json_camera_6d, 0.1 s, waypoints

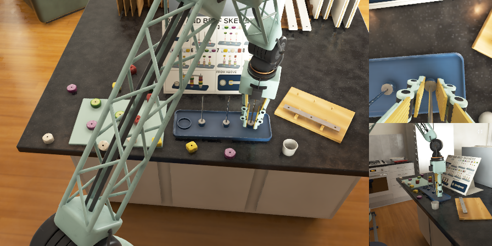R 244 -8 1289, 1 65 76, 96 20 -18, 25. Camera 1018, -1 -65 -76
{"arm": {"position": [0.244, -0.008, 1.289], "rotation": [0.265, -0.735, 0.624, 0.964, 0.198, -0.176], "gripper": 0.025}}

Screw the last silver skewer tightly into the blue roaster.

{"arm": {"position": [0.244, -0.009, 1.289], "rotation": [0.456, -0.679, 0.575, 0.890, 0.343, -0.300], "gripper": 0.000}}
